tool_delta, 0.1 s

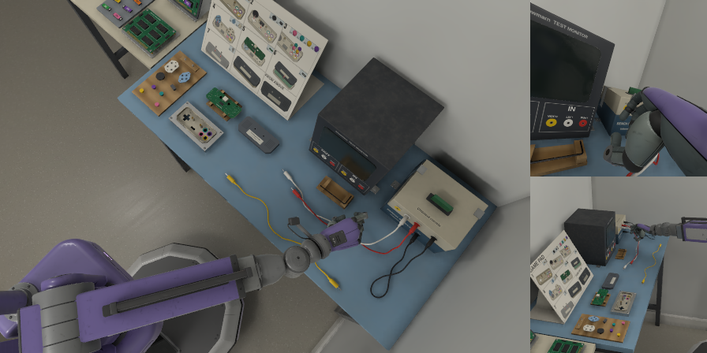R 219 963 191, 39 75 54, 84 -53 12, 8, tips 17 28 104, 18 68 105, 6 36 87, -9 32 79, -18 32 71. Base. Camera 1056, -2 95 30, 100 2 0

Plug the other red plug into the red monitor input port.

R513480505516509488501t500500500i500500500m500499500r500500499l500500501
